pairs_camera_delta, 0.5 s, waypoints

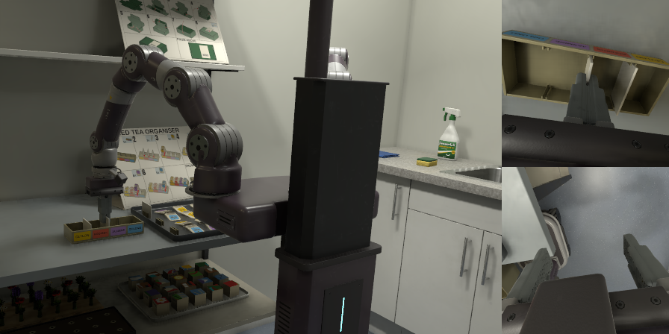R 245 91 1731, -5 98 18, 81 -6 58, 94. L -423 148 1403, -5 98 17, -81 6 -58, 2. Base. Camera 475, 5 -98 -18

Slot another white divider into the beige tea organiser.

R: position x=+0 y=+0 z=+0 | L: position x=-1 y=+10 z=+2 rotation rx=+0.1 ry=+0.0 rz=+0.0 grip=-2 | base forward=+0 left=+0 turn_left=+0.0
